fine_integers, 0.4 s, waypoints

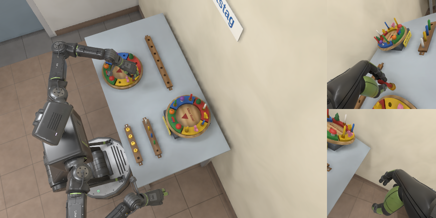R 351 -431 234, 5 -1 -100, 99 -15 5, 60, tips 15 9 125, 24 84 126, 6 84 125, -10 40 66, -21 39 60. L 471 308 187, 6 -2 -100, -83 55 -6, 3, tips 15 -38 124, 24 -54 125, 7 -57 125, -10 -43 56, -22 -42 51. Base. Camera 347 -509 1712, 14 33 -93, 93 -37 1
35061,-43079,23449,23559,20180,496,5996,1482,937,12451,2402,8446,12575,606,8420,12520,-1015,3978,6573,-2120,3877,5987,47107,30811,18695,-14707,27286,-660,254,1504,-3803,12414,2412,-5417,12497,661,-5696,12476,-1006,-4345,5568,-2204,-4195,5078,0,0,0

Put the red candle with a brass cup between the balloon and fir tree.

35056,-43048,23469,23553,20176,483,6042,1487,945,12453,2400,8463,12575,601,8487,12526,-1021,3994,6503,-2089,3867,5986,48101,45308,18990,-16191,26426,-647,0,1616,-4925,11973,2240,-4919,12318,612,-4998,12169,-1038,-4286,5591,-2149,-4155,5108,3,-1,-1
